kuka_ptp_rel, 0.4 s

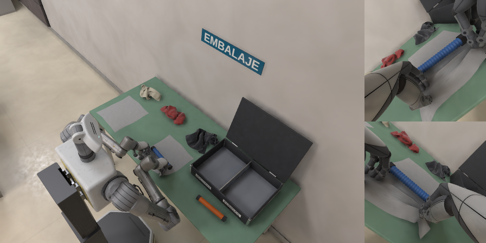R joints 23 21 -68 121 -5 -98 73, 452 -19 41, -3 0 -100, 100 2 -3, 0, tips 18 47 135, 25 54 136, 7 55 136, -11 51 132. L joints 24 50 -73 128 1 -78 81, 454 162 16, -3 1 -100, -100 9 3, 20, tips 16 -33 134, 25 -71 135, 7 -67 135, -11 -59 131. Torso joints 791. Base. Camera -128 -791 1603, 47 47 -75, 73 -69 2

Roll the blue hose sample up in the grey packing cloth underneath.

L: PTP_REL {A1 -0.07, A2 0.01, A3 -0.02, A4 0.00, A5 -0.08, A6 0.02, A7 0.01}
L: GRIP(10.9)
L: SET_thumb({thumb_x 0.6, thumb_y -4.0, thumb_z 0.0})
L: SET_index({index_x 0.0, index_y 2.4, index_z 0.9})
L: SET_middle({middle_x 0.0, middle_y 4.6, middle_z 0.6})
L: SET_ring({ring_x 0.0, ring_y 5.4, ring_z 0.3})
